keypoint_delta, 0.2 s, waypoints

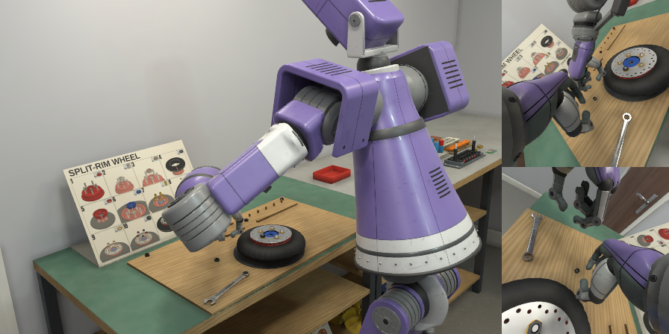R -99 645 1325, 1 100 0, -91 1 -42, 12, tips 18 27 106, 17 66 108, 6 43 74, -10 40 66. L -110 587 1218, 0 100 0, 24 0 -97, 9, tips 17 -30 106, 18 -64 108, 6 -43 74, -10 -40 66. Base. Camera 709, -1 31 95, 100 5 0

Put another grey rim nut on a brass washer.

R470525485504500502496500498i500500500m500500500r500500500 L500500500499500504501500496t500500500i501500500m500500500r500500500 B500500500
